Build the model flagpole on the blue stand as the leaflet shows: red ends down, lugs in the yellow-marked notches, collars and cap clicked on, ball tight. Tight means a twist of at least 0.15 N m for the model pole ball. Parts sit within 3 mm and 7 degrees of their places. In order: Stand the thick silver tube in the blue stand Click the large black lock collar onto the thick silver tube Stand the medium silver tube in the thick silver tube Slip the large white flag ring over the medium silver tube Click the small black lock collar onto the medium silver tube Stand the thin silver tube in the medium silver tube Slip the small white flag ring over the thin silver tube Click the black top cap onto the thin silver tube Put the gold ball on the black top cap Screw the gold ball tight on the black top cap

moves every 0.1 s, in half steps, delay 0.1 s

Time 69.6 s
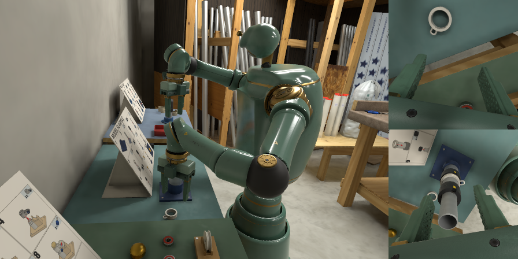C519 R486563469499600500568501574052e495520543 L494614409500600499589500455069e545563361

R466548581 L488576538502568502500
R466550581 L495560522500544502500
R464550580 L500542508500520502500
R464550578 L500522502
R464548578500500500500
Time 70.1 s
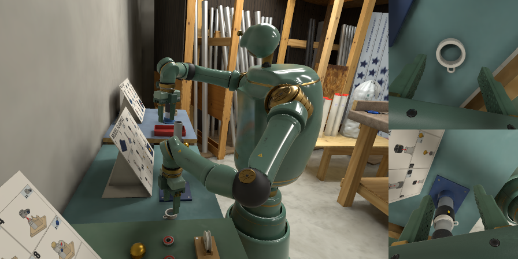C519 R475578493499600500568501574052e495529563 L490633420500600500550500413069e542576369

R464548580 L500500500500500500500
R464548580 L502498500
R467546577
R469544573
R477534555
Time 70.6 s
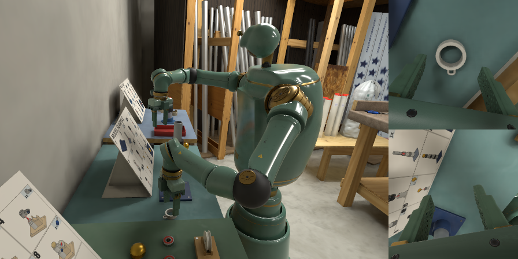C519 R465591515500600500567501574052e500536579 L490634419500600500549500413069e542576369

R484524537
R491510518
R498502506
hold
hold
